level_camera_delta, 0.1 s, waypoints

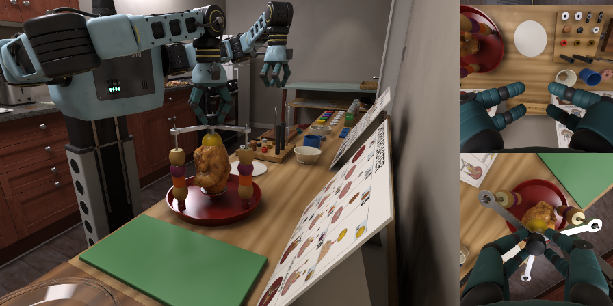R -51 148 682, 1 100 -1, -96 0 -26, 23, tips 18 -20 131, 19 20 131, -19 20 131, -19 -20 131. L 147 106 896, 0 100 0, 49 1 87, 28, tips 19 22 109, 19 -22 109, -19 -22 109, -19 22 109. Base. Camera 1197, -1 34 94, 100 2 0

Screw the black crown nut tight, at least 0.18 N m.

R500499500500463500501t500499500i500500500m500500500r500499500 L500500500500499500501t500500499i500499500m500499499r500501499 B500500500
